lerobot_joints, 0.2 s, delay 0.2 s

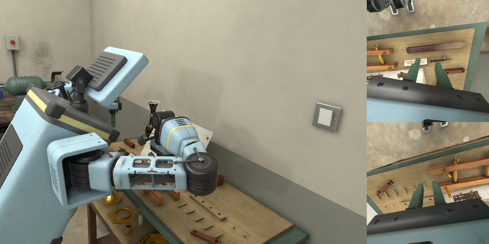R joints 124 47 -76 129 102 -101 85, 385 -181 965, 1 0 -100, 3 100 0, 22. L joints 147 71 -96 121 108 -100 31, 409 335 1000, 0 -2 -100, 34 94 -2, 36. Torso joints 353. Base. Camera -177 -1003 1487, 59 75 -30, 79 -60 7
{"right_j1.pos": 124.3, "right_j2.pos": 47.2, "right_j3.pos": -75.9, "right_j4.pos": 129.1, "right_j5.pos": 102.1, "right_j6.pos": -101.2, "right_j7.pos": 84.9, "right_grip.pos": 20, "left_j1.pos": 146.8, "left_j2.pos": 70.7, "left_j3.pos": -96.5, "left_j4.pos": 120.8, "left_j5.pos": 107.6, "left_j6.pos": -99.9, "left_j7.pos": 31.5, "left_grip.pos": 33, "t1.pos": 352.7, "forward.pos": 0.0, "left.pos": 0.0, "turn_left.pos": 0.0}

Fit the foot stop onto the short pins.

{"right_j1.pos": 128.8, "right_j2.pos": 60.7, "right_j3.pos": -70.6, "right_j4.pos": 129.8, "right_j5.pos": 110.6, "right_j6.pos": -107.0, "right_j7.pos": 73.9, "right_grip.pos": 20, "left_j1.pos": 141.8, "left_j2.pos": 70.3, "left_j3.pos": -98.2, "left_j4.pos": 113.1, "left_j5.pos": 101.3, "left_j6.pos": -97.2, "left_j7.pos": 6.9, "left_grip.pos": 33, "t1.pos": 352.2, "forward.pos": 0.0, "left.pos": 0.0, "turn_left.pos": 0.0}
